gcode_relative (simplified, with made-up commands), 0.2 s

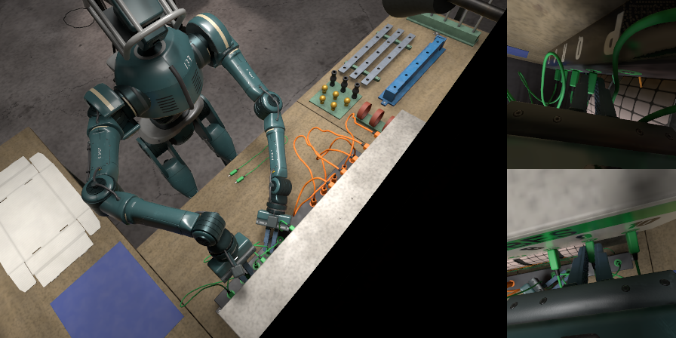R 683 -273 270, 48 -1 -87, -1 -100 1, 11. L 625 -145 72, 42 -77 -48, 88 47 1, 11. Base. Camera 870 -337 1134, -40 31 -86, 72 68 -9

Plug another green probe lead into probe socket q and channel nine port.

T1 G91 G1 X-6.2 Y0.3 Z-0.1 A0.0 B0.0 C0.0 S0.4
T2 G91 G1 X0.1 Y-0.8 Z8.2 A-0.5 B-0.2 C0.2 S0.4
M100 (base) 0.4 -0.1 0.0
